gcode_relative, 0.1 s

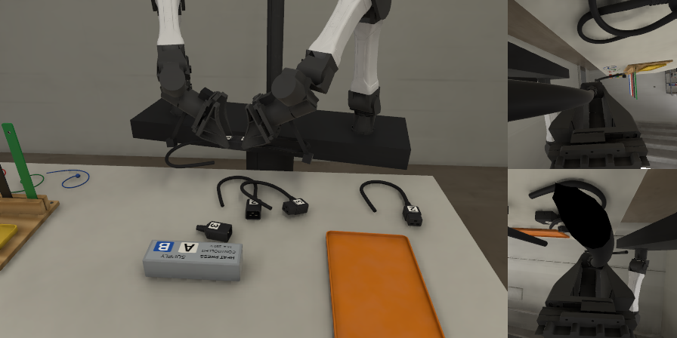R 354 -33 116, -1 88 -48, -100 0 2, 32. L 355 23 120, -3 -88 -47, 100 -2 -2, 34. Camera 1193 266 539, -84 -23 -49, -26 97 -1

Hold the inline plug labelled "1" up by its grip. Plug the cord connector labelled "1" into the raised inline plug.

T1 G91 G1 X-0.5 Y-0.4 Z-0.4 A-0.1 B0.1 C0.0 S22.0
T2 G91 G1 X-0.5 Y-0.5 Z-0.3 A0.3 B0.3 C0.1 S24.1
